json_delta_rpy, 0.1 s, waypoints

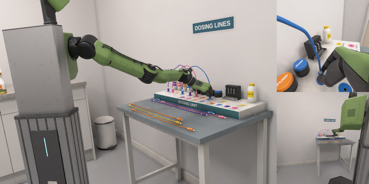R 421 -796 875, 48 -41 -78, -64 -77 1, 2, tips 16 35 124, 16 58 125, 7 45 63, -10 43 56. Base. Camera -1065 -602 1220, 97 17 -19, 15 -98 -9

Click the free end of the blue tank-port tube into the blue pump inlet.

{"arm": {"position": {"x": 0.1, "y": 0.9, "z": -1.6}, "rotation": {"roll": 0.1, "pitch": 0.1, "yaw": 0.0}, "grip": 0.00, "thumb": {"thumb_x": 1.0, "thumb_y": 16.8, "thumb_z": -5.9}, "index": {"index_x": 3.1, "index_y": -17.0, "index_z": -6.0}, "middle": {"middle_x": -0.1, "middle_y": 0.0, "middle_z": -0.1}, "ring": {"ring_x": 0.0, "ring_y": -0.6, "ring_z": -0.2}}, "base": {"forward": -0.1, "left": 0.0, "turn_left": 0.0}}
